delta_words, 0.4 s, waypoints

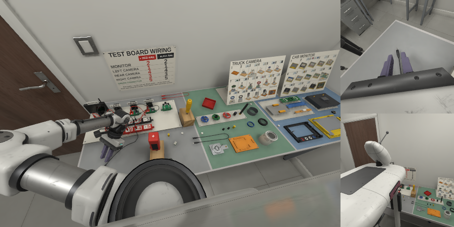R -329 602 184, -40 61 -68, -86 1 51, 22. Base. Head -11 52. Camera 658, 0 79 61, 100 0 0

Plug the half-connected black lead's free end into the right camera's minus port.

R left 17 down 36 near 31 ccw 1 B500500500 E500500
